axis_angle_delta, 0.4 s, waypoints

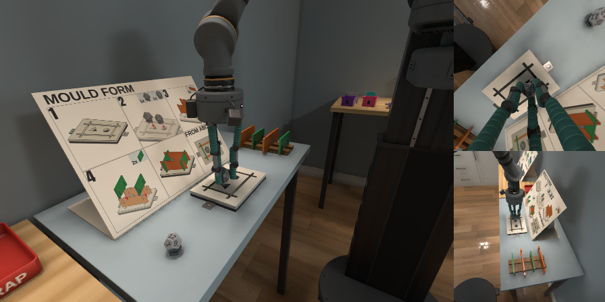R 385 -444 53, 0 0 -100, 100 6 0, 30. Camera 768 -179 307, -77 -51 -39, -54 84 -3

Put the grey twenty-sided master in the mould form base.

position: -0.8 -0.2 -0.8; rotation: 0.00 0.03 -1.00 2.6; gripper: 2.2
